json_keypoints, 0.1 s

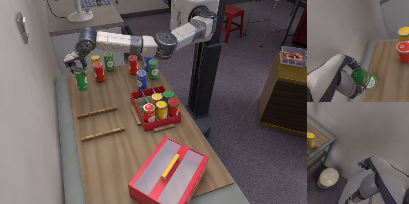R 480 -288 1133, 0 0 -100, 100 0 0, 96, tips 15 -12 123, 21 106 124, 4 106 125, -13 107 122, -28 104 102. L 745 248 1015, 0 0 -100, -71 71 0, 45, tips 15 -17 124, 24 -77 125, 6 -76 125, -10 -40 59, -21 -39 54. Camera 736 1254 1649, -26 -71 -66, -94 34 0
{"right": {"points": [480.1, -288.5, 1253.0, 422.1, -288.4, 1133.0, 538.1, -288.4, 1133.0], "thumb": [14.9, -12.0, 123.1], "index": [21.1, 105.6, 124.2], "middle": [3.9, 106.3, 125.3], "ring": [-12.6, 106.7, 121.6], "little": [-28.1, 104.4, 102.2]}, "left": {"points": [744.8, 247.8, 1135.4, 722.3, 271.2, 1015.4, 767.9, 225.3, 1015.3], "thumb": [15.3, -17.0, 124.1], "index": [24.2, -77.0, 125.4], "middle": [6.5, -76.3, 125.0], "ring": [-9.5, -40.1, 58.9], "little": [-20.9, -39.3, 53.6]}}

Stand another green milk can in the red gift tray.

{"right": {"points": [479.8, -287.9, 1253.2, 421.8, -287.8, 1133.2, 537.8, -287.9, 1133.2]}, "left": {"points": [709.9, 280.1, 1167.4, 692.1, 298.0, 1047.4, 727.5, 262.4, 1047.3], "thumb": [16.1, -34.9, 120.5], "index": [22.8, -66.3, 123.4], "middle": [6.4, -66.6, 122.2], "ring": [-9.6, -41.2, 56.7], "little": [-20.6, -39.2, 52.3]}}
